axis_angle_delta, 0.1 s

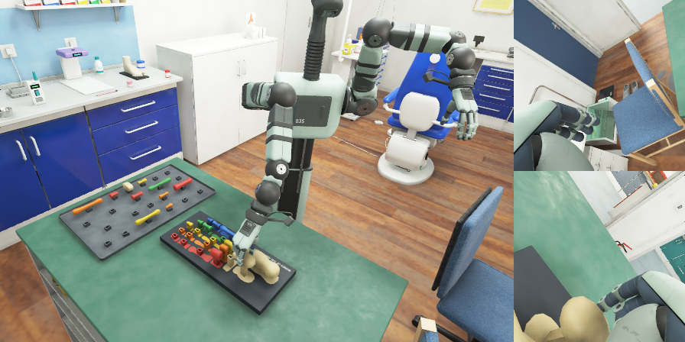R 633 -250 94, -2 -4 -100, 78 -63 2, 22, tips 14 15 104, 14 61 105, 5 38 53, -9 37 47. L 436 354 428, 0 0 -100, -100 0 0, 81, tips 13 10 103, 18 -89 104, 3 -89 105, -11 -90 102. Base. Camera 1260 -281 796, -84 7 -54, 5 100 5

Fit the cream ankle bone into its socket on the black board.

right position: 0.0 0.0 0.1; gripper: 0.7; thumb: 0.2 2.1 -0.5; index: 0.1 -1.9 -0.5; middle: 0.0 0.0 0.0; ring: 0.0 0.0 0.0
left position: 0.0 0.0 0.0
